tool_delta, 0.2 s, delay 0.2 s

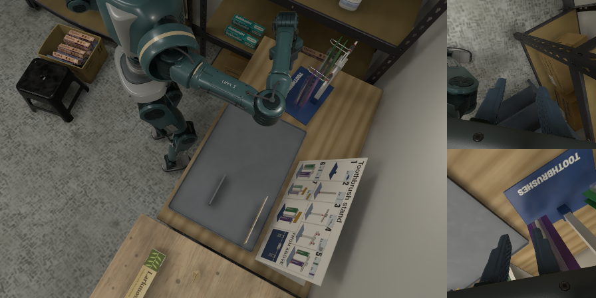R 295 939 665, 23 96 -14, 82 -11 57, 28. L -185 1252 1090, 27 95 17, 86 -31 39, 40. Base. Camera 2002, 6 94 35, 100 -7 0

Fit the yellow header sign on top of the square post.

R408456504500552531500 L500500500 B500500500
